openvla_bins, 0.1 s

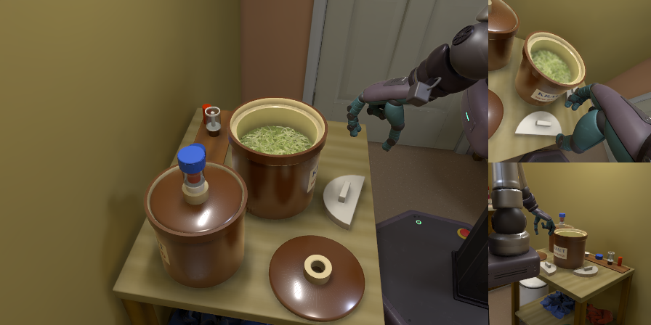R 241 -50 727, 0 74 68, -70 -48 53, 51, tips 15 13 124, 24 78 125, 6 82 125, -10 40 66, -22 39 60. Base. Camera 670, 0 -74 -68

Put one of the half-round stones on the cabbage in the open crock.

127 138 142 128 119 120 106 128 127 128 128 128 128 128 128 128 128 128 128 128 128 128 128 128 128
